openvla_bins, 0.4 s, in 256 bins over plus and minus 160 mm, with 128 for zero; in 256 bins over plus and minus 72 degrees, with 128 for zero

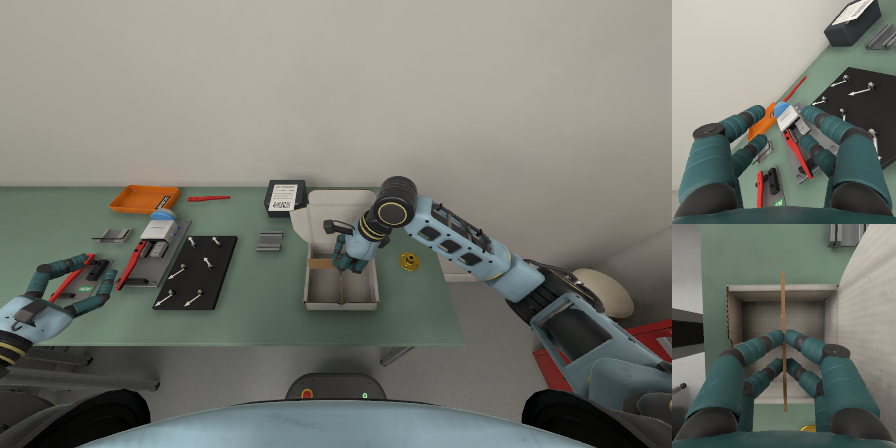R 16 88 538, -38 57 73, 0 -79 62, 0, tips 19 -6 130, 19 6 131, -19 6 131, -19 -6 131. L -496 97 457, 11 -62 78, 67 62 40, 38, tips 19 27 131, 19 -27 131, -19 -27 131, -19 27 131. Base. Head 0 52. Camera 1432, 0 -62 -79

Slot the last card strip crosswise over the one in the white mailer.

128 128 128 128 128 128 0 128 128 128 128 128 128 128 128 128 128 128 128 49 146 138 110 129 85 88 128 128 128 128 128 128 128 128 128 128 128 128 128 128 128 128 128
